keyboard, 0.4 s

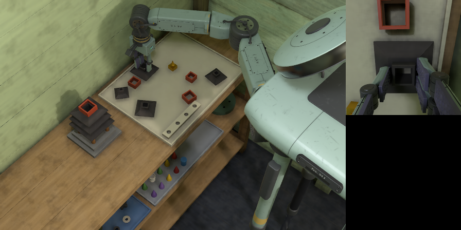R -122 1451 1288, 0 100 0, -80 0 61, 35. Base. Camera 2247, -1 81 58, 100 1 0

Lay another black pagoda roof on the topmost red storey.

> x15
